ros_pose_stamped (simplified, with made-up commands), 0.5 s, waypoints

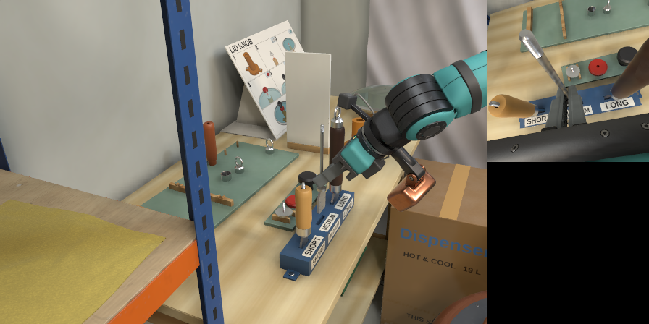R 443 266 124, 67 20 -71, 27 -96 -1, 4. Camera -19 897 545, 66 -61 -44, -70 -71 -6
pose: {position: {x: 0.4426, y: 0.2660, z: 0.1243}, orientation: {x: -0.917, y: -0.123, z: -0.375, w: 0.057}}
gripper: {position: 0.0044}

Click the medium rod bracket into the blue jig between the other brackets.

pose: {position: {x: 0.4425, y: 0.2660, z: 0.1082}, orientation: {x: -0.915, y: -0.130, z: -0.378, w: 0.054}}
gripper: {position: 0.0000}
